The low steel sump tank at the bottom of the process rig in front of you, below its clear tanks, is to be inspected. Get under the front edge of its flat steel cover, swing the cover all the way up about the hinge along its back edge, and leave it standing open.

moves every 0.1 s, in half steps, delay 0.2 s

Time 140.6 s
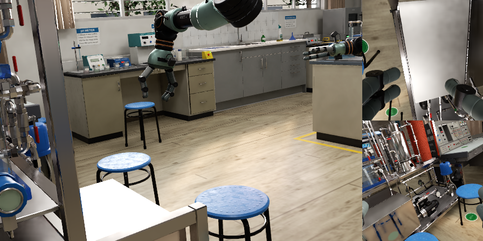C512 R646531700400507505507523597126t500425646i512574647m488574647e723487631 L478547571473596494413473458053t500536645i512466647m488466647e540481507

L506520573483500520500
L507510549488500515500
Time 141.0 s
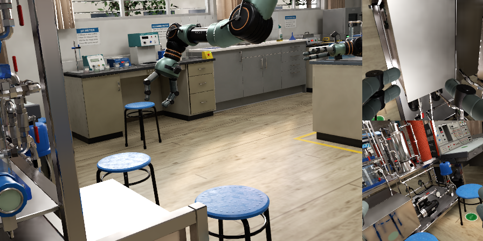C512 R646531700400507505507523597126t500425646i512574647m488574647e723487631 L478553587459589482419455463053t500536645i512466647m488466647e552495535

hold
hold
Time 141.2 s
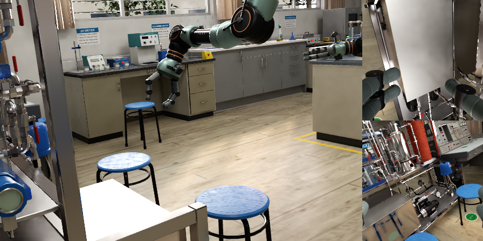C512 R647531700400507505507523597126t500425646i512574647m488574647e723486631 L478553590457588480420453464053t500536645i512466647m488466647e554496539

hold
hold
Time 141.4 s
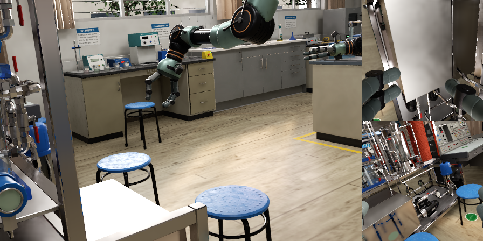C512 R646531700400507505507523597126t500425646i512574647m488574647e723486631 L478553589457588480420452464053t500536645i512466647m488466647e554496540

hold
L501498496
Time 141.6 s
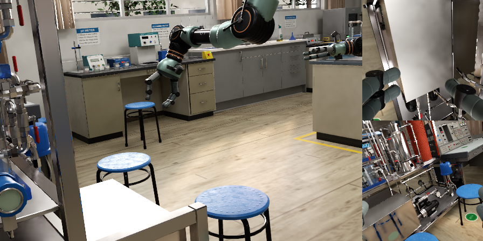C512 R646531700400507505507523597126t500425646i512574647m488574647e723486631 L478553589457588480420452464053t500536645i512466647m488466647e554496540

hold
L501498496
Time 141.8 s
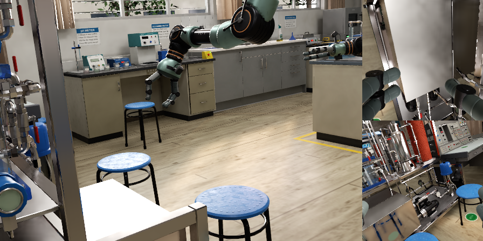C512 R646531700400507505507523597126t500425646i512574647m488574647e723487631 L478553589457588480420452464053t500536645i512466647m488466647e554496540

R500498498
hold
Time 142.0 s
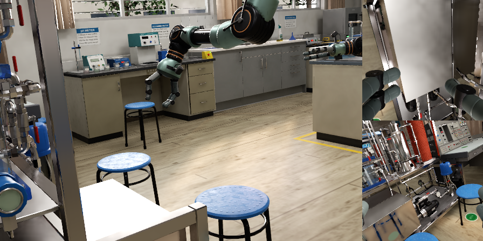C512 R646531700400507505507523597126t500425646i512574647m488574647e723487631 L478553589457588480420452464053t500536645i512466647m488466647e554496539

R500500498 L500500498
R500504498e498508502 L500504498e500506500
R500512498e500516502 L500512498e500514500
R500520498e500522500 L500520498e500522500
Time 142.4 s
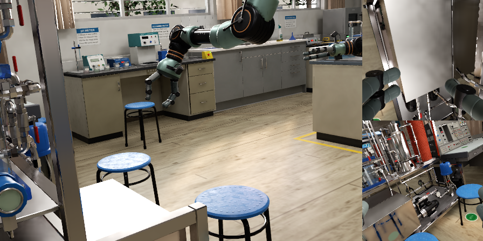C512 R646531700400507505507523597126t500425646i512574647m488574647e723487631 L478553589457588480420452464053t500536645i512466647m488466647e554496539

R500526498e500528500 L500526498e500528500
R500532498e500536500 L500534498e500536500
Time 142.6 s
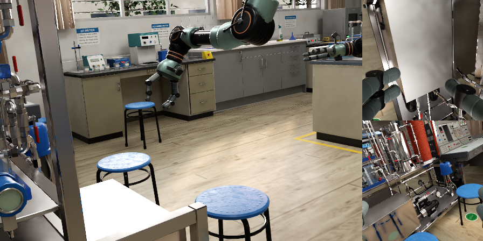C512 R646533700400507505507523597126t500425646i512574647m488574647e723488631 L478554589457588480420452464053t500536645i512466647m488466647e554497539

R500540498e498542502 L500542498e500542502
R502546498e494546501 L502546498e502544502
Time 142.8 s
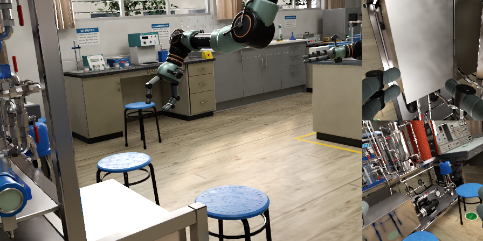C512 R646536700400507505507523597126t500425646i512574647m488574647e723491631 L478557589457588480420452464053t500536645i512466647m488466647e554500539

R502552498e490548503 L502550500e501542504
R500548498e492546503 L500550498e502542502
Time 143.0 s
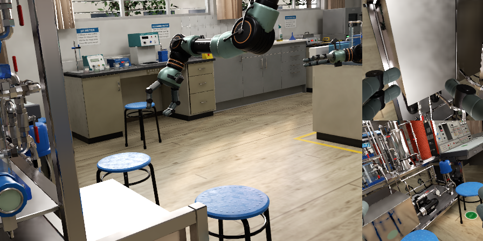C512 R646540700400507505507523597126t500425646i512574647m488574647e723495631 L478562589457588480420452464053t500536645i512466647m488466647e554505539

R498542498e496544501 L500542498e500542502
R501538496e500542500 L500538498e500542500
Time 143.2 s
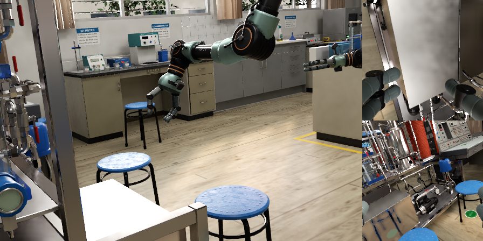C512 R647546700400507505507523597126t500425646i512574647m488574647e722500631 L478568589457588480420452464053t500536645i512466647m488466647e554509540

R501540496e500542500 L500540498e500542500
R502540498e498542502 L500540498e500540500
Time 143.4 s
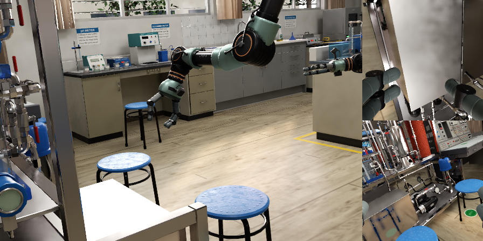C512 R646551700400507505507523597126t500425646i512574647m488574647e721505631 L478572589457588480420452464053t500536645i512466647m488466647e554513540

R500540498e500542502 L500538498e500542500
R500540498e500542500 L500540498e500542500
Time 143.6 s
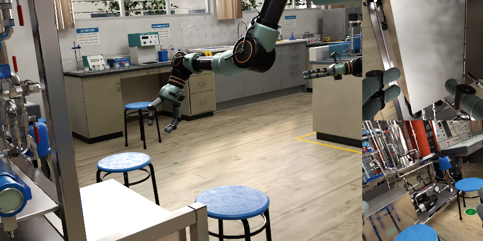C512 R646555700400507505507523597126t500425646i512574647m488574647e722509631 L478577589457588480420452464053t500536645i512466647m488466647e554518540

R500538498e500542500 L500540498e500542500
R500538498e500542500 L500540498e500542500
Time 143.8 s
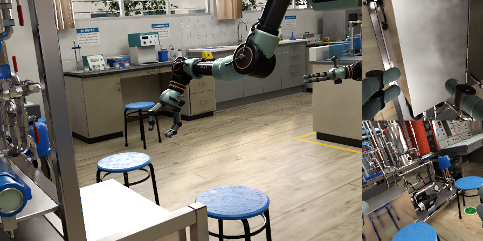C512 R646560700400507505507523597126t500425646i512574647m488574647e721514631 L478581589457588480420452464053t500536645i512466647m488466647e554522540

R500540498e498542502 L500540498e500542500
R502540498e498542502 L500540498e500542500
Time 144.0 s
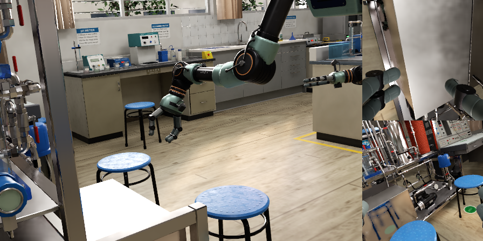C512 R646564700400507505507523597126t500425646i512574647m488574647e721518631 L478586589457588480420452464053t500536645i512466647m488466647e554527540

R500540498e500542500 L500540498e500542500
R500540498e498542500 L500540500e500542502
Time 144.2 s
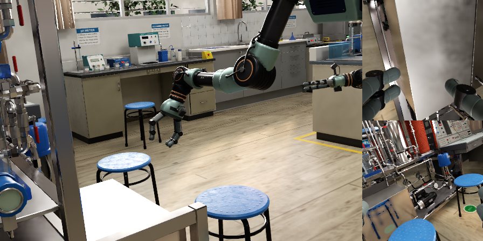C512 R646568700400507505507523597126t500425646i512574647m488574647e722523631 L478590589457588480420452464053t500536645i512466647m488466647e554531540

R500542498e498544500 L502542498e500544500
R500538498e500542500 L502538498e500542500
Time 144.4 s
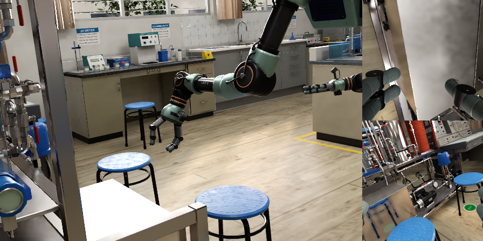C512 R646573700400507505507523597126t500425646i512574647m488574647e722527631 L478594589457588480420452464053t500536645i512466647m488466647e554536540

R500538498e500542500 L500538498e500542500
R500540498e498542502 L500542498e500542502
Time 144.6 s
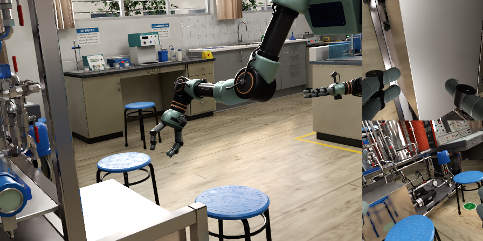C512 R646577700400507505507523597126t500425646i512574647m488574647e721532631 L478599589457588480420452464053t500536645i512466647m488466647e554540540

R500540498e498542502 L500542498e500542502
R500538498e500542500 L500538498e500542500
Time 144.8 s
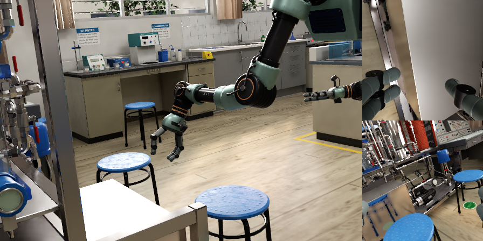C512 R646582700400507505507523597126t500425646i512574647m488574647e722536631 L478603589457588480420452464053t500536645i512466647m488466647e554545540

R502540498e500542500 L500540500e500542500
R502542498e498544502 L500542498e500542502
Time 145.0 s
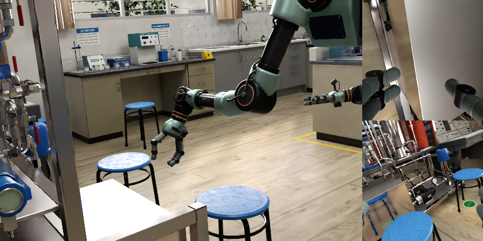C512 R646586700400507505507523597126t500425646i512574647m488574647e721541631 L478608589457588480420452464053t500536645i512466647m488466647e554549540

R500542498e496544501 L500544498e500544502
R500538498e500542500 L500538498e500542500
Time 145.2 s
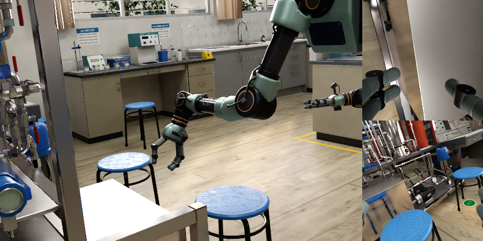C512 R646591700400507505507523597126t500425646i512574647m488574647e722545631 L478612589457588480420452464053t500536645i512466647m488466647e554554540

R500540498e498542502 L500540500e500542500
R500540498e498542502 L500540498e500542500
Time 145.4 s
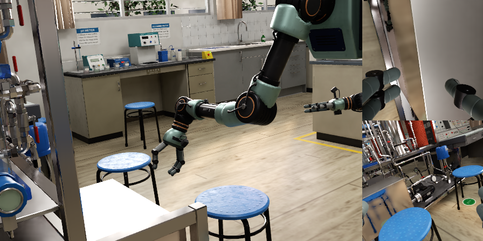C512 R646595700400507505507523597126t500425646i512574647m488574647e721550631 L478617589457588480420452464053t500536645i512466647m488466647e554558540

R500538498e500542500 L500540498e500542500
R500538498e500542500 L500538498e500542500
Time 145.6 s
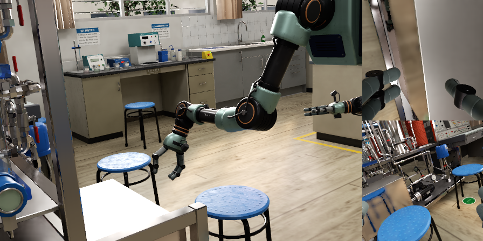C512 R646600700400507505507523597126t500425646i512574647m488574647e722554631 L478621589457588480420452464053t500536645i512466647m488466647e554563540

R500540500e498542502 L500540500e500542500
R500540500e498544502 L500542500e500544500
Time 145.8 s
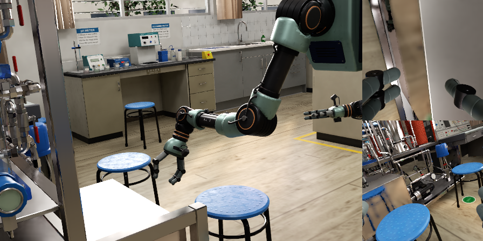C512 R646604700400507505507523597126t500425646i512574647m488574647e722558631 L478626589457588480420452464053t500536645i512466647m488466647e554567540

R500540498e500544500 L502542500e500544500
R500540498e502542500 L500538498e500542500
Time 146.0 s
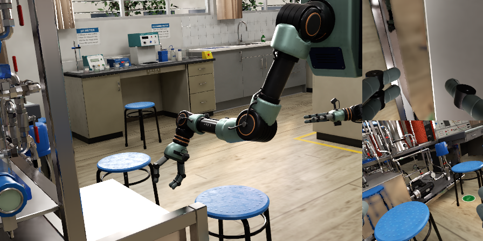C512 R646609700400507505507523597126t500425646i512574647m488574647e722563631 L478630589457588480420452464053t500536645i512466647m488466647e554572540

R500536498e504542499 L500534498e500542498
R500528498e508536499 L500528498e498540498
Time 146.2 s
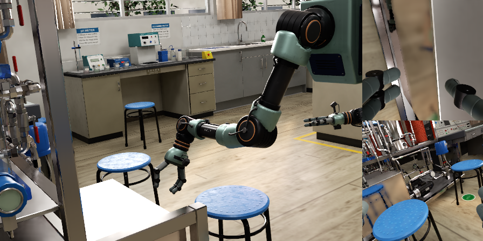C512 R646613700400507505507523597126t500425646i512574647m488574647e722567631 L478635589457588480420452464053t500536645i512466647m488466647e554576540

R500518498e506526499 L500520498e500528498
R502512498e500516500 L500514498e500516500
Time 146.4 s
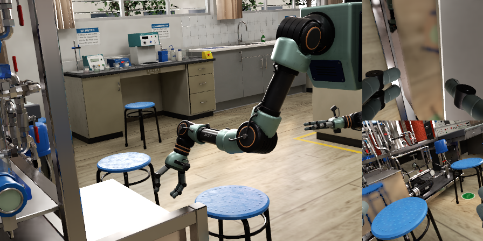C512 R646617700400507505507523597126t500425646i512574647m488574647e722572631 L478639589457588480420452464053t500536645i512466647m488466647e554581539

hold
hold
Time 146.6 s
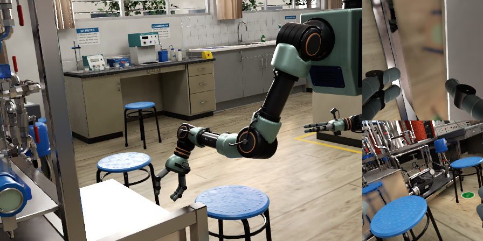C512 R646620700400507505507523597126t500425646i512574647m488574647e723575631 L478641589457588480420452464053t500536645i512466647m488466647e554584539

hold
hold
